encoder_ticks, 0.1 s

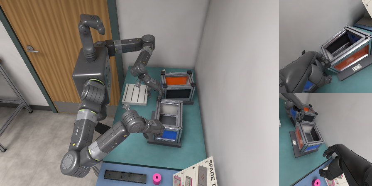R joints 143 108 -114 127 96 -84 -1, 299 -400 1133, 0 0 -100, 91 42 0, 43, tips 15 18 124, 24 75 126, 6 76 125, -10 40 66, -22 39 59. L joints 92 10 -90 121 53 -94 96, 351 -71 1055, 2 0 -100, -97 23 -2, 42, tips 15 -18 125, 24 -76 126, 7 -75 125, -10 -40 66, -21 -39 60. Torso joints 363. Base. Camera 231 -885 1904, 2 71 -70, 100 -6 -3
3680,3281,755,3494,3136,1091,2032,43,15,18,124,24,75,126,6,76,125,-10,40,66,-22,39,59,3090,2163,1021,3421,2656,979,3145,42,15,-18,125,24,-76,126,7,-75,125,-10,-40,66,-21,-39,60,363,0,0,2048

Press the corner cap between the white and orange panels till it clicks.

3681,3281,755,3493,3137,1091,2032,43,15,18,124,24,76,126,6,76,125,-10,40,66,-21,39,58,3090,2164,1021,3420,2660,980,3143,43,15,-17,124,24,-77,126,6,-77,125,-10,-40,66,-21,-39,59,363,0,0,2048
